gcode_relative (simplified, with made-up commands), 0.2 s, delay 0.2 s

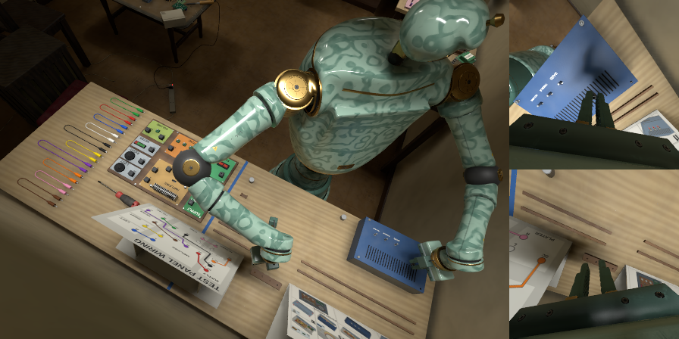R 396 -320 133, 0 0 -100, 0 100 0, 18. L 493 178 136, -2 1 -100, 100 -5 -2, 8. Base. Camera 503 -465 1034, -42 16 -89, 17 98 10

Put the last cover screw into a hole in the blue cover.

T2 G91 G1 X26.1 Y7.3 Z-12.1 A-0.1 B-0.2 C0.0 S0.0
